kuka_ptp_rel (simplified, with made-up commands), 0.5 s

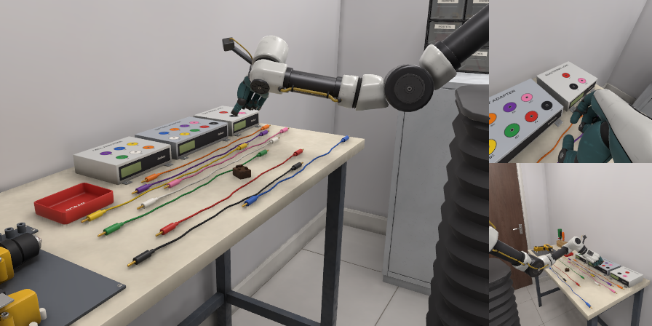R joints 41 -9 59 -45 -72 97, 673 -237 89, 46 7 -89, 18 -98 1, 9, tips 17 30 106, 18 64 108, 6 44 74, -10 40 66, -21 39 60. Torso joints 362. Base. Camera 251 932 390, 30 -89 -33, -95 -32 -1

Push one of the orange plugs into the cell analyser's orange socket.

PTP_REL {A1 -0.09, A2 -0.06, A3 0.20, A4 -0.06, A5 -0.07, A6 -0.06}
GRIP(9.3)
SET_base({forward 30.7, left -36.7, turn_left 15.90})
